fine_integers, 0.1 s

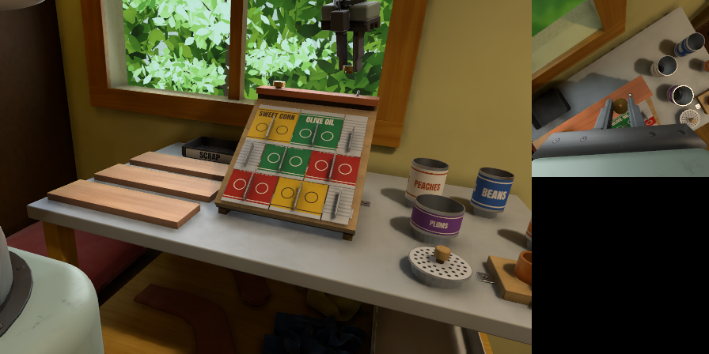R 785 -179 296, 25 -12 -96, -46 -89 0, 25. Base. Camera -46 -257 326, 90 27 -34, 31 -95 6
78502,-17939,29588,29662,-7166,4186,2499,0,0,0

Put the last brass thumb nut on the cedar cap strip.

78268,-20046,28970,29548,-7561,4149,0,-18,-3,0
